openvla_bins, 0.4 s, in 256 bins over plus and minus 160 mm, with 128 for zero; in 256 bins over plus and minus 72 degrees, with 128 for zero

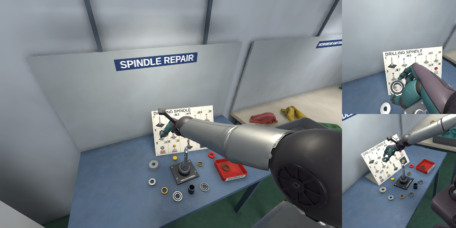R -34 92 697, -55 57 61, 31 -54 78, 26, tips 16 18 125, 15 73 125, 6 45 63, -10 43 56, -22 42 51. Base. Camera 765, 0 -81 -58

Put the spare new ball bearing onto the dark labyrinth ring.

153 134 120 128 114 118 30 128 128 128 128 128 128 128 128 128 128 128 128 128 128 128 128 128 128
